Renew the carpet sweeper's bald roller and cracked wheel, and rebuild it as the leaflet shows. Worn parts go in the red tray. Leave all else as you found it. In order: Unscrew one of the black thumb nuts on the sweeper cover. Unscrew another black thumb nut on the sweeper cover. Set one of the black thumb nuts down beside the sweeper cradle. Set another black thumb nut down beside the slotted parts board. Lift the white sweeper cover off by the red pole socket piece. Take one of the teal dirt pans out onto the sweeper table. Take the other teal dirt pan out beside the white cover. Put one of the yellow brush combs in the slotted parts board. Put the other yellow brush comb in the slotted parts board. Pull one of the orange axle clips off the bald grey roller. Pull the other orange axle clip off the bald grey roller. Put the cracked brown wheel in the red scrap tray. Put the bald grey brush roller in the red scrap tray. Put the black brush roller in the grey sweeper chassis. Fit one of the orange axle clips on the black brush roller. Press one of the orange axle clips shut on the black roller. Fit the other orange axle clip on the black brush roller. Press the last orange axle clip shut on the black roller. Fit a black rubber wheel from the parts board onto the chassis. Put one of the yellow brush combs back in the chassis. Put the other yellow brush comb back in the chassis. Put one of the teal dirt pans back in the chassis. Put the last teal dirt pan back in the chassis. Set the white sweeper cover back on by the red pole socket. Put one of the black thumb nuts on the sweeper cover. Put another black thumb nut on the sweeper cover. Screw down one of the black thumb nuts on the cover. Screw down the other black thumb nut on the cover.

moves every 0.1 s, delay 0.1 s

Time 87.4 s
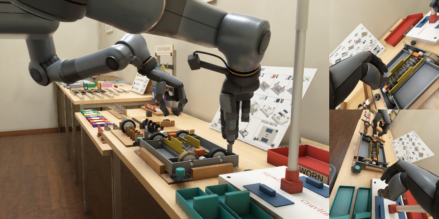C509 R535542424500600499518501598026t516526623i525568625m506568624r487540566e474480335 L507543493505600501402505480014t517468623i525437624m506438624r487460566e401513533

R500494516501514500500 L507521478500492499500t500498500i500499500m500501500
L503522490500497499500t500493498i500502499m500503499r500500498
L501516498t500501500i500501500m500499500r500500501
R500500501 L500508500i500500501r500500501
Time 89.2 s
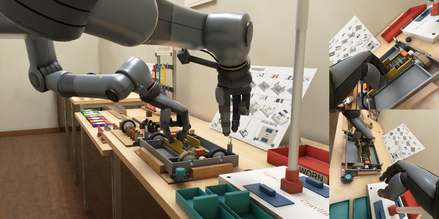C509 R535540430500600500534500594026t516526623i525568625m506568624r487540566e473484337 L509561483507600502404507472007t517466623i525442625m506442624r487460567e405518522

Lt500497500i500505500m500505500
Lt500496500i500505500m500505500
Lt500501500i500501500m500501500
Lt500496499i500502499m500501499r500500499
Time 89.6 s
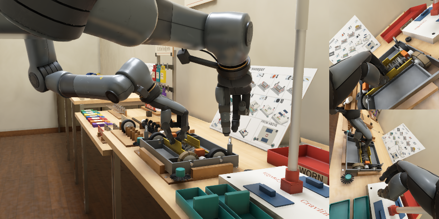C509 R535540430500600500534500594026t516526623i525568625m506568624r487540566e473484337 L509561483507600502404507472000t517463624i524446625m506447625r487460567e405518522

L500499500t501492497i500504498m500502498r500500497
L500492500
L500484500i500505499m500503499r500500497
L500479500i500505498r500500497
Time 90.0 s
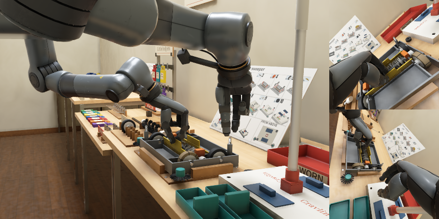C509 R535540430500600500534500594026t516526623i525568625m506568624r487540566e473484337 L509559483507600502404507472000t517462623i524446625m506447624r487460564e405518522

L499477502r500500497
L499474513r500500497
L499475526500500501500
L499485538499500502500r500500497
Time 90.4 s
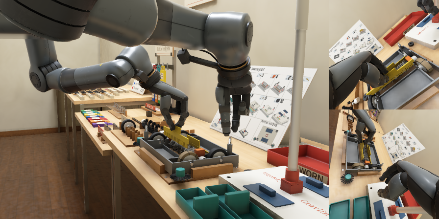C509 R535540430500600500534500594026t516526623i525568625m506568624r487540566e473484337 L509548487507600502404507472000t517462623i524447624m506447625r487460561e404517525

L498495547e488488525
L498499551500499501500e486486527
L498500551500499502500r500499498
L498500551
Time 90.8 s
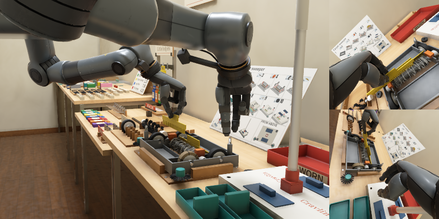C509 R535540430500600500534500594026t516526623i525568625m506568624r487540566e473484337 L508546505505600501404505471000t517462623i524447624m506447625r487460558e400513533

L498500551499500501500
L498500551499499501500m500504498r500498499
L498500551500499502500
L498500551500499502500e493482520
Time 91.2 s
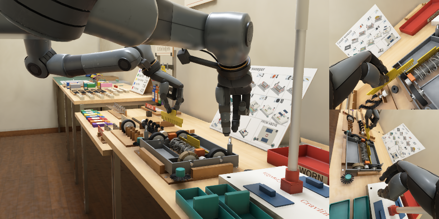C509 R535540430500600500534500594026t516526623i525568625m506568624r487540566e473484337 L507546527502600500405502470000t517462623i524447624m506447625r487458556e394506542

L498500551
L499500550500499501500
L498500551500499502500
L498500550
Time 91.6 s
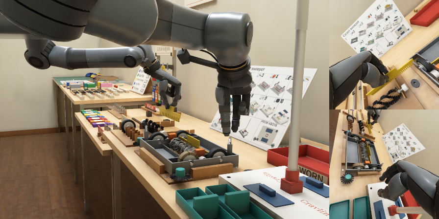C509 R535540430500600500534500594026t516526623i525568625m506568624r487540566e473484337 L506546552500600499405499469000t517462623i524447624m506447624r486457556e392497552

L498503548499500501500
L499511537
L500519525500500501500
L500523511
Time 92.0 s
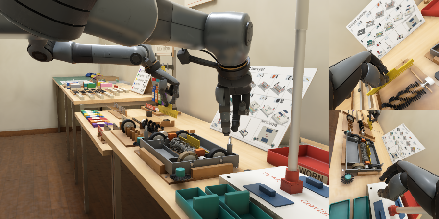C509 R535540430500600500534500594026t516526623i525568625m506568624r487540566e473484337 L504549571498600498405497469000t517462623i524447624m506447624r486457556e393494555

L500520503
L499513500
L499506499
hold
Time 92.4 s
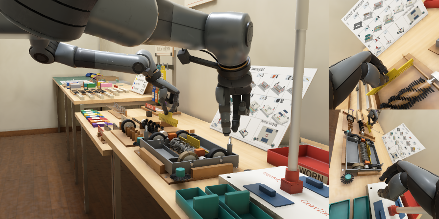C509 R535540430500600500534500594026t516526623i525568625m506568624r487540566e473484337 L504557573497600498405497469000t517462623i524447624m506447624r486457556e394496553

hold
hold
hold
L500500500
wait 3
L500501500501500497500
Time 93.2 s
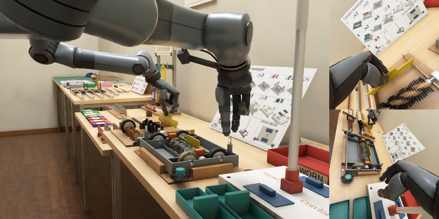C509 R535540430500600500534500594026t516526623i525568625m506568624r487540566e473484337 L504557573497600498405497469000t517462623i524447624m506447624r486457556e394496553

L500501500503500494500
L500501500504500493500
L500501500503500494500
L500502499502500496500
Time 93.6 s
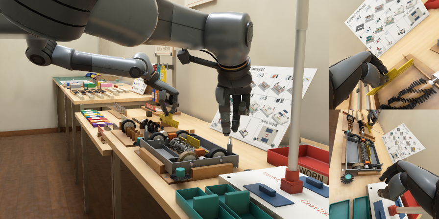C509 R535540430500600500534500594026t516526623i525568625m506568624r487540566e473484337 L505557573505600502405506469000t517462623i524447624m506447624r486457556e390498550

hold
L500503500
L500505500
L500506500
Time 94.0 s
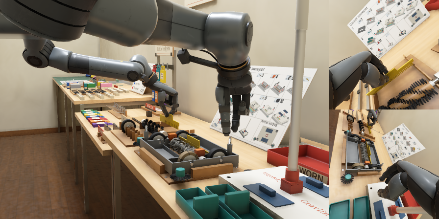C509 R535540430500600500534500594026t516526623i525568625m506568624r487540566e473484337 L505558573508600504405508469000t517462623i524447624m506447624r486457556e390499549

L500505500
L500505500
L500505500
L500506500
